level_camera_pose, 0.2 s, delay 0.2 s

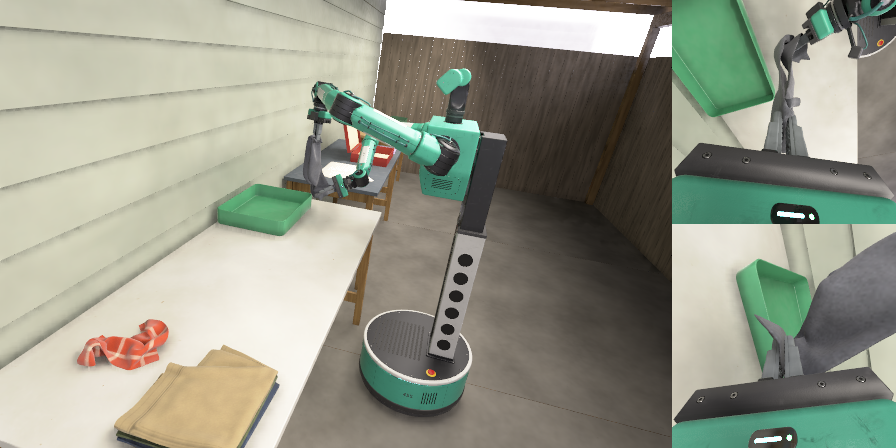R -6 654 1864, -90 44 -6, -44 -88 18, 4. L -54 373 1827, -7 99 -8, 73 -1 -68, 6. Base. Camera 845, 4 40 92, 100 -10 0
R498663716410544494456412518004 L486593707493599492573499432006 B500500500

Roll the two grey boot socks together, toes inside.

R498663716410544493458422547004 L482597706495600496561500421005
